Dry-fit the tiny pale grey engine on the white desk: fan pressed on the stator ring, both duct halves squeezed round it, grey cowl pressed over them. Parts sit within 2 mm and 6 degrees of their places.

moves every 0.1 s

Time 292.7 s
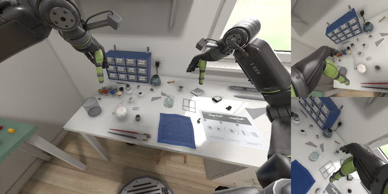C543 R564563360500600499484501599096t515488623i521606624m504606625r487607622l472604602e614560296 L459546338501600499516499401096t515512623i521394624m504394625r487393622l472396602e399524280

R499499499 L499499499
Lm500502500
Li498500500m500519499r500511501l500502501
Li496500500m500544485r500542494l502524507
Li495500500m502554462r502563467l506554496
Lm502539457r503549448l507560468
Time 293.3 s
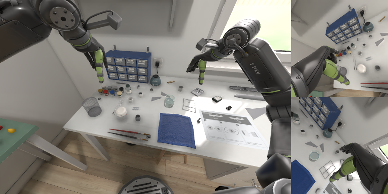C543 R564564360500600499484501599096t515488623i521606624m504606625r487607622l472604602e614560296 L459546338501600499516499401075t515512623i516395624m505449598r489452601l476440605e399524280

Li498500500m502516471r502521458l504536455
Ll501510466
Lm500501494l500499487
Lt500499500i500501500m500500495r500499495l501499494
R501498492 L503505496t500488501i500511501r500499496
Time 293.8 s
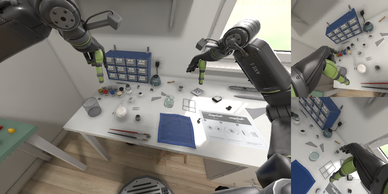C543 R563564359500600499484501599096t515488623i521606624m504606625r487607622l472604602e614560296 L459546338501600499516499401069t515511623i515396624m506457575r490460567l479461561e399524280

R502498481 L510513491500499500500t500485501i500513501
R505498468 L518523485500497500500t500487498i500515494
R507499457 L525532481500497500500t500489492i500514486
R508499451 L529537479500497500500t501488484i501513484
R508499449 L530539478500496500500t500490486i501510490
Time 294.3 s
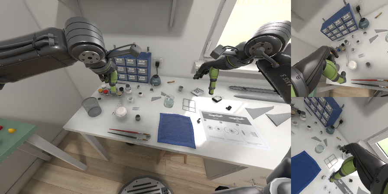C543 R567563339500600500484500599096t515488623i521606624m504606625r487607622l472604602e623558284 L472563329500600500522499402033t516487613i516422610m506456574r490460566l479461560e403527285

R508499450 L529539478500496500500t500490491i500503496e521507517
R507499452 L529539478500497500500t500496496i500502499e524507517
R505499460 L529539478500497499500t500498498i500502499e529509518
R503499472 L529539478500496499500t500499499e533504517
R501498484 L529539479500496500500t500494499i501506498m500500498r500500498l500500498e538500516
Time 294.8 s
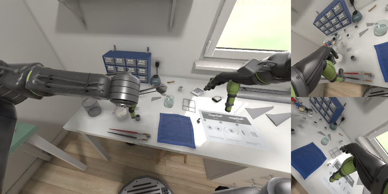C543 R571563319500600499485501599096t515488623i521606624m504606625r487607622l472604602e632552263 L488585318500600500529500404024t516480606i517427607m506456574r490460566l479461560e416531295

R500499494 L529539479500496500500t500498500i500503500m500500499r500500499l500500499e541507516
L528538479500496500500t501494499i501506499m500500498r500499498l500500498e541515516
L527536480500497500500t501502500i500497501m500500501r500500501l500500501e542518513
L522529484500498500500t500502501
L515521488500498500500t500503501i499496501
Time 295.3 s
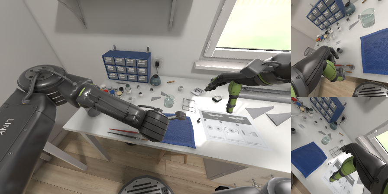C543 R571563318500600499484501599096t515488623i521606624m504606625r487607622l472604602e632551261 L502603309499600500534500406021t517478606i517428607m506456574r490460566l479461559e438538302

R499498499 L508511493
hold
hold
hold
hold
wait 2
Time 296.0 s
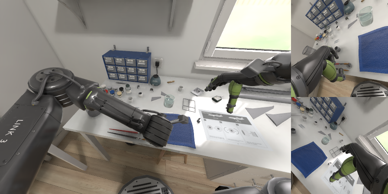C543 R571563318500600499484501599096t515488623i521606624m504606625r487607622l472604602e633551261 L504605308499600500535500406022t517479606i517427608m506456574r490460566l479461559e441540303

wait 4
R498498499
L499499499
hold
hold
R499498500 L499501500
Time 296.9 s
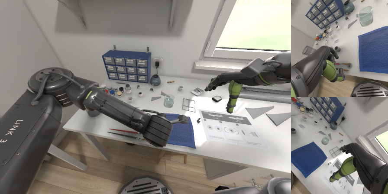C543 R571563318500600499484501599096t515488623i521606624m504606625r487607622l472604602e632551262 L504605308499600500535500406022t517479606i517427608m506456574r490460566l479461559e441540303

L501509500
L504519500500501499500e505520503
L505528500500502499500e503537504
L504532501e501546502
L502527500500501499500e501541499
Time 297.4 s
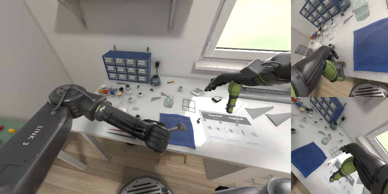C543 R571563318500600499484501599096t515488623i521606624m504606625r487607622l472604602e632551261 L506619308500600500533499406022t517479606i517427608m506456574r490460566l479461559e442555304

L500519499e499530498
L499509499e498515499
Le501507499
hold
hold
hold
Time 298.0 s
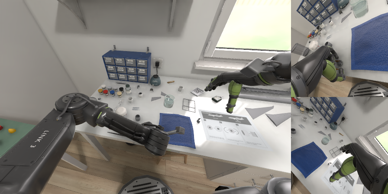C543 R571563318500600499484501599096t515488623i521606624m504606625r487607622l472604602e632551261 L506622308501600500533500406022t517479606i517427608m506456574r490460566l479461559e441563304

L499500501
L499502502
L498503502
L498502501
L498502500
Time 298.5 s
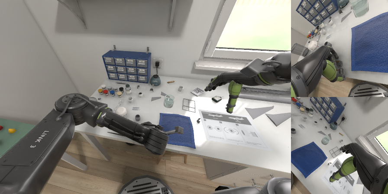C543 R571563318500600499484501599096t515488623i521606624m504606625r487607622l472604602e632551261 L506624309501600500533500406022t517479606i517427608m506456574r490460566l479461559e441563303

L497502500
L497502500
L497502500
L498502500
L498502500
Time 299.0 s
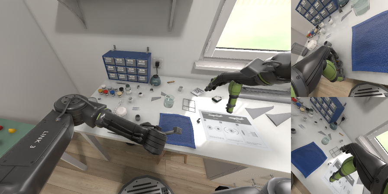C543 R571563318500600499484501599096t515488623i521606624m504606625r487607622l472604602e633551261 L505625309501600500533500406022t517479606i517427607m506456574r490460566l479461559e439564303

L497502500
L500499499i500500501
L500499499
hold
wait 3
Lt500495500i500505500
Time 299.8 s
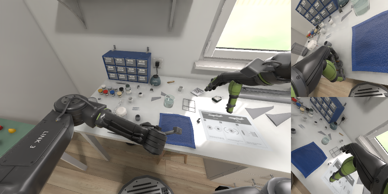C543 R571563318500600499484501599096t515488623i521606624m504606625r487607622l472604602e632551262 L505625309501600500533500406022t517479606i517428608m506456574r490460566l479461559e439564303

hold
Li500505500
Lt500498500i500505500
Lt500498500
Lt501498500i501505500
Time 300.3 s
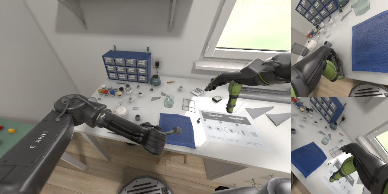C543 R571563318500600499484501599096t515488623i521606624m504606625r487607622l472604602e632551261 L505625309501600500533500406012t517473607i518436608m506456574r490460566l479461559e439564303

Lt501497500i501505500
Lt500500499i500501500
Lt500498499i500502499m500500498r500499498l500500499
Lm500500497r500500497l501500497
Lt500497499i500503499m500500497r500500497
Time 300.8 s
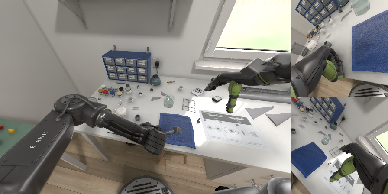C543 R571563318500600499484501599096t515488623i521606624m504606625r487607622l472604602e632551261 L505625309501600500533500406011t518472607i518436608m506456571r490460564l479461557e439564303

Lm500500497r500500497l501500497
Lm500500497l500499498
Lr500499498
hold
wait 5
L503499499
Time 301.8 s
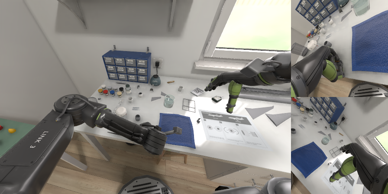C543 R571563318500600499484501599096t515488623i521606624m504606625r487607622l472604602e632551262 L505625309501600500533500406011t518472607i518436608m506456568r490459561l479460555e439564303

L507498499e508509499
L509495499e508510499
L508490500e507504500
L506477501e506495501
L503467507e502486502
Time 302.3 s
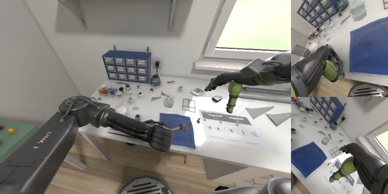C543 R571563318500600499484501599096t515488623i521606624m504606625r487607622l472604602e632551262 L509618310501600500533499406011t518472607i517436608m506456568r490459561l479460555e443566303

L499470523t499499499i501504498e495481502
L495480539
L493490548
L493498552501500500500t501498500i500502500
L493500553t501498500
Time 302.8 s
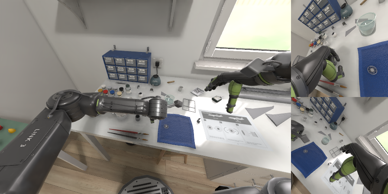C543 R571563318500600499484501599096t515488623i521606624m504606625r487607622l472604602e633551262 L507611333501600499533499406007t517470606i518440607m506456568r490459561l479460555e438559304

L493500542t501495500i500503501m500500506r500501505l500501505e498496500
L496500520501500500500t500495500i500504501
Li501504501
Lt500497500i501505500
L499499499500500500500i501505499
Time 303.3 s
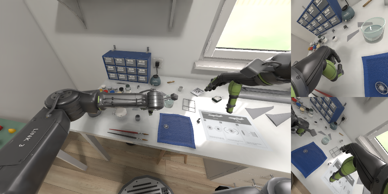C543 R571563318500600499484501599096t515488623i521606624m504606625r487607622l472604602e633551261 L505611341501600500533500406000t518464606i519446608m506457574r490460566l478461560e437558304

Lt500498500i500505499
L500499499t500503500i499496500
L506500494500502500500t499515500i497480500
L515501488500504500500t499515501
L524502481500507500500i498487500
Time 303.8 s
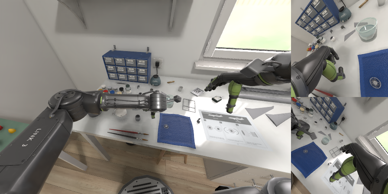C543 R571563318500600499484501599096t515488623i521606624m504606625r487607622l472604602e633551261 L510612338500600499529499404019t517477607i517430608m506456574r490460566l478461560e440559304

L532503475501509500500t500504500
L537504471501510500500
L538505471500511500500
L533510474500510500500
L525515479500507500500e522521495
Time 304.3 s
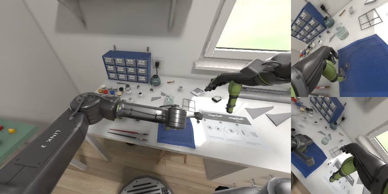C543 R571563318500600499484501599096t515488623i521606624m504606625r487607622l472604602e632551261 L529616324500600500511500401022t517479607i517427608m506456574r490460566l478461560e453562304

L515517488500504499500e512525495
L505517495500502499500e504524495
L500511498e502518496
hold
hold
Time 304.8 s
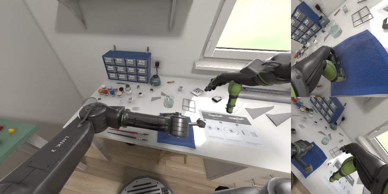C543 R570563318500600499484501599096t515488623i521606624m504606625r487607622l472604602e632551262 L532622322500600500508500400022t517479607i517427608m506456574r490460566l478461560e456572301

L499499500
hold
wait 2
L498499501
L496499502
L495500503
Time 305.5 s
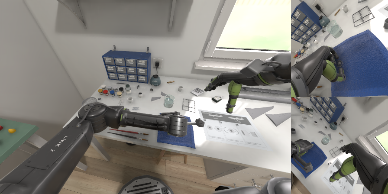C543 R570563318500600499484501599096t515488623i521606624m504606625r487607622l472604602e632551261 L531623323500600500508500400022t517479607i517427608m506456574r490460566l478461560e455572302

hold
L498501501
L498501501
L498502501
L498502500
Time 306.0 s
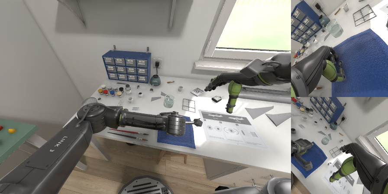C543 R570563318500600499484501599096t515488623i521606624m504606625r487607622l472604602e632551261 L530624324500600500508500400022t517479607i517427608m506456574r490460566l478461560e454573302

L498501500e500508498
L498501500e500511497
Le501510497
hold
L499500500
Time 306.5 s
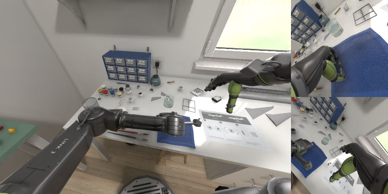C543 R570563318500600499484501599096t515488623i521606624m504606625r487607622l472604602e632551261 L529624324500600500508500400022t517479607i517427608m506456574r490460566l478461560e454577301

Lt499500500
hold
L499498499
L501496498
L501496498t500499500i500501500
L501497498t501497499i501503499m500500498r500500498l500500498
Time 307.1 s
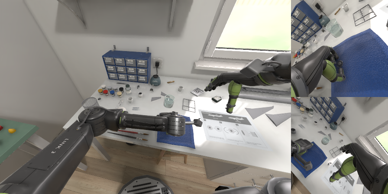C543 R571563318500600499484501599096t515488623i521606624m504606625r487607622l472604602e632551261 L530624324500600500508500400022t516479606i517428608m506456574r490460566l478461560e454576301

L500498499m500500497r500500497l501500497
Lt500499500i500501500m500500501r500500501l501500500
Lt500498501i500503501l500500502
Lt500497501i500504501l500500502
Lt501496500i501505500
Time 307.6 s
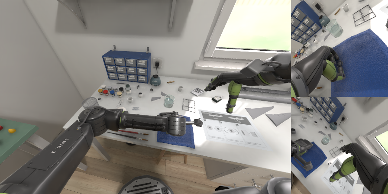C543 R570563318500600499484501599096t515488623i521606624m504606625r487607622l472604602e632551261 L530623323500600500508500400016t517475607i517432608m506457574r490460566l479461560e454576301

Lt501496500i501505500
Li500505500
Lt500498500i500505500
Lt500498500i500505500
Lt500497500i501505500
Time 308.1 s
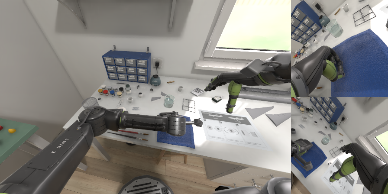C543 R570563318500600499484501599096t515488623i521606624m504606625r487607622l472604602e632551261 L530623323500600500508500400007t517470607i518440608m506457574r490460566l479461560e454576301

Lt500496500i501505500
Lt500496500i501505500
Lt500496500i500505500
Lt500497500i500505500
Lt500501499i500501499
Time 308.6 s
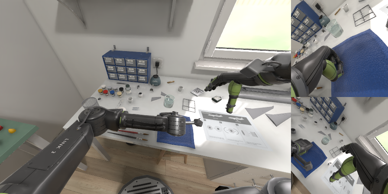C543 R570563318500600499484501599096t515488623i521606624m504606625r487607622l472604602e632551261 L530623323500600500508500400000t517465607i519447609m506457574r490460566l479461560e454576301

Lt500499498i500502498m500500498r500500499l500500499
Lt500497498i500503498m500500497r500500497l500500497
Lm500500497
Li500502500m500500497r500500497l501500497
Lm500500497r500500497l501499498
